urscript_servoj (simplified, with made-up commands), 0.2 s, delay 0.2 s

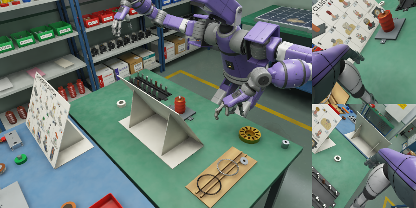R joints 138 83 -62 88 96 -97 -6, 445 -466 337, 0 0 -100, 97 25 0, 96, tips 15 -12 123, 21 106 124, 4 106 125, -13 107 122. L joints 98 95 -71 137 82 -48 10, 394 260 89, 0 0 -100, -82 58 0, 96, tips 15 12 123, 24 -106 124, 7 -106 125, -10 -40 66. Torso joints 338. Base. Camera 1175 740 794, -49 -65 -58, -76 64 -7
right: servoj([2.4120, 1.4498, -1.0777, 1.5390, 1.6753, -1.6969, -0.1082])
right: rq_move(0)
right: set_thumb([0.015, -0.012, 0.123])
right: set_index([0.021, 0.106, 0.124])
right: set_middle([0.004, 0.106, 0.125])
right: set_ring([-0.013, 0.107, 0.122])
left: servoj([1.7103, 1.6575, -1.2358, 2.3928, 1.4251, -0.8393, 0.1689])
left: rq_move(0)
left: set_thumb([0.015, 0.012, 0.123])
left: set_index([0.024, -0.106, 0.124])
left: set_middle([0.007, -0.106, 0.125])
left: set_ring([-0.010, -0.040, 0.066])
set_torso([0.338])
set_base([0.000, 0.000, 0.0000])

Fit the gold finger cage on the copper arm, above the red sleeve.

right: servoj([2.4129, 1.4480, -1.0772, 1.5377, 1.6734, -1.6983, -0.1084])
left: servoj([1.7047, 1.8723, -1.4244, 2.2705, 1.5993, -0.6450, -0.1757])
left: set_thumb([0.015, 0.013, 0.123])
set_base([0.000, 0.000, 0.0001])
